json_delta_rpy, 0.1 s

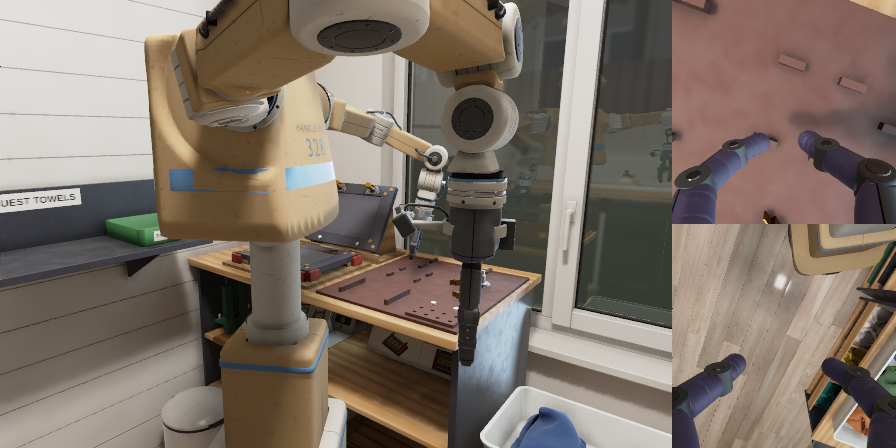R 323 -330 1092, 0 0 -100, 17 99 0, 61, tips 0 -39 146, 0 38 147. L 282 558 950, -19 3 -98, 17 99 0, 22, tips 0 20 146, 0 -19 146. Base. Camera 246 -811 1310, -15 97 -19, 99 15 0

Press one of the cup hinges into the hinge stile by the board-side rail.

{"right": {"position": {"x": 1.2, "y": 0.2, "z": -0.3}}, "left": {"position": {"x": 1.1, "y": 0.3, "z": -0.5}}, "base": {"forward": 2.3, "left": 0.2, "turn_left": -0.8}}
